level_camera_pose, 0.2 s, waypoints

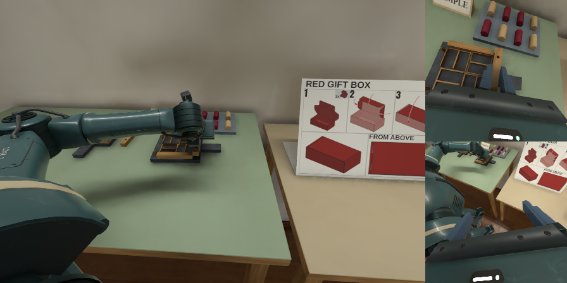R 358 32 -67, -38 62 69, 83 -10 55, 110. L -48 346 544, 3 68 73, 100 -1 -3, 17. Base. Head 34 34. Camera 1247, 0 56 83, 100 0 0
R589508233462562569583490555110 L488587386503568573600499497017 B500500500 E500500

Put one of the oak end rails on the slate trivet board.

L488589386502568573600499498009
